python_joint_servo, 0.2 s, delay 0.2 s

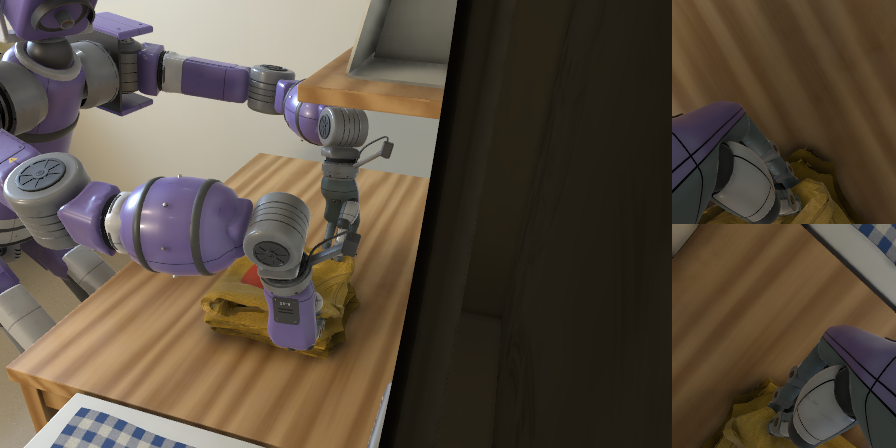R joints 114 20 -70 36 88 -90 94, 676 -128 77, -12 80 -59, 13 -57 -81, 0, tips 14 38 124, 22 50 126, 6 51 126, -12 47 122. L joints 114 27 -80 70 89 -78 142, 644 44 78, 17 -79 -59, 8 -58 81, 0, tips 14 -37 125, 21 -52 126, 3 -50 127, -13 -47 121. Torso joints 323. Base. Camera 933 -708 592, -32 81 -49, 92 38 3
right.servo_j([1.994, 0.341, -1.217, 0.625, 1.535, -1.563, 1.643])
right.gripper.move(0.000)
right.move_thumb(0.014, 0.038, 0.124)
right.move_index(0.022, 0.050, 0.126)
right.move_middle(0.006, 0.051, 0.126)
right.move_ring(-0.012, 0.047, 0.122)
left.servo_j([1.995, 0.464, -1.396, 1.217, 1.560, -1.361, 2.472])
left.gripper.move(0.000)
left.move_thumb(0.014, -0.037, 0.125)
left.move_index(0.021, -0.052, 0.126)
left.move_middle(0.003, -0.050, 0.127)
left.move_ring(-0.013, -0.047, 0.121)
torso.move(0.323)
base.move(0.000, 0.000, 0.000)

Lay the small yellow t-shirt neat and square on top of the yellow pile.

right.servo_j([2.006, 0.313, -1.217, 0.554, 1.534, -1.570, 1.585])
right.move_thumb(0.020, 0.076, 0.104)
right.move_index(0.018, 0.026, 0.113)
right.move_middle(0.005, 0.037, 0.118)
right.move_ring(-0.012, 0.046, 0.122)
left.servo_j([1.995, 0.462, -1.398, 1.230, 1.551, -1.357, 2.507])
left.move_thumb(0.020, -0.076, 0.104)
left.move_index(0.019, -0.029, 0.114)
left.move_middle(0.005, -0.035, 0.119)
